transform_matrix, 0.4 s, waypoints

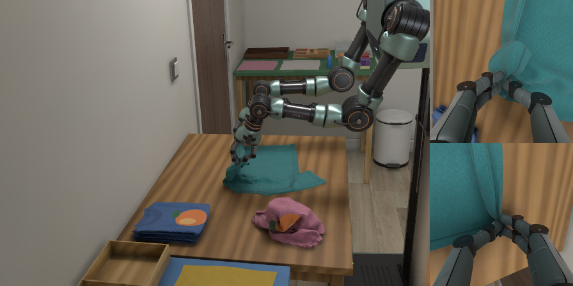R 620 -161 42, 40 9 -91, 92 -3 40, 0, tips 0 -7 146, 12 6 147, -12 6 147. L 599 144 95, 36 -15 -92, -93 -9 -35, 0, tips 0 8 145, 12 -3 147, -12 -5 147. Base. Camera 435 1749 861, 14 -91 -39, -99 -12 -7
right matrix: -0.005 0.918 0.398 0.620 0.995 -0.034 0.093 -0.161 0.099 0.396 -0.913 0.042; gripper: 0.000; thumb: 0.000 -0.007 0.146; index: 0.012 0.006 0.147; middle: -0.012 0.006 0.147
left matrix: 0.029 -0.932 0.361 0.599 -0.985 -0.088 -0.148 0.144 0.170 -0.351 -0.921 0.095; gripper: 0.000; thumb: 0.000 0.008 0.145; index: 0.012 -0.003 0.147; middle: -0.012 -0.005 0.147
base: 0.000 0.000 0.000

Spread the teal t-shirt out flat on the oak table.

right matrix: -0.012 0.954 0.300 0.615 0.997 -0.010 0.071 -0.161 0.071 0.300 -0.951 0.039; thumb: 0.000 0.018 0.132; index: 0.012 -0.013 0.137; middle: -0.012 -0.012 0.137
left matrix: 0.066 -0.970 0.233 0.569 -0.981 -0.105 -0.161 0.144 0.181 -0.218 -0.959 0.078; thumb: 0.000 -0.015 0.132; index: 0.012 0.016 0.136; middle: -0.012 0.014 0.137
